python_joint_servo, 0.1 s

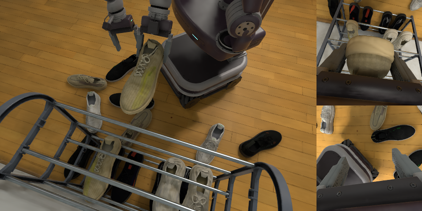R joints -11 27 12 106 35 39 108, 421 -35 455, -6 36 -93, 81 -53 -25, 94. L joints -30 10 0 133 124 -44 -60, 392 143 559, 40 43 -81, -72 70 1, 88. Torso joints 204. Camera 574 552 1063, -20 -40 -90, -89 45 0
right.servo_j([-0.197, 0.472, 0.217, 1.856, 0.612, 0.678, 1.886])
right.gripper.move(0.094)
left.servo_j([-0.528, 0.168, -0.001, 2.322, 2.165, -0.760, -1.048])
left.gripper.move(0.088)
torso.move(0.204)

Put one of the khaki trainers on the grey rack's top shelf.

right.servo_j([-0.197, 0.472, 0.218, 1.856, 0.612, 0.677, 1.886])
left.servo_j([-0.427, 0.161, -0.061, 2.242, 2.204, -0.809, -1.244])
left.gripper.move(0.078)
